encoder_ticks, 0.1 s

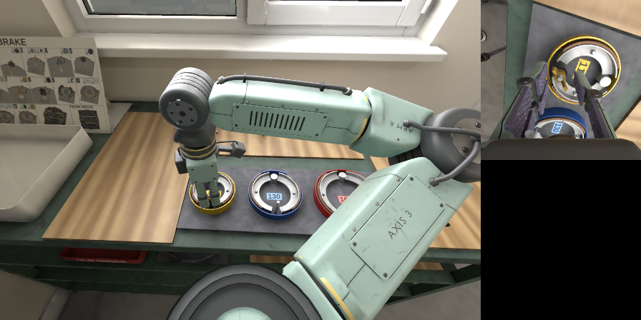R joints 56 104 -67 138 117 -94 -19, 500 89 80, 0 0 -100, 96 27 0, 35. Torso joints 565. Base. Camera 235 3 492, 67 3 -74, 4 -100 0
2682,3234,1287,3623,3376,979,1832,35,565,0,0,2048

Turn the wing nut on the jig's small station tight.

2683,3235,1274,3628,3367,991,1832,0,565,0,0,2048
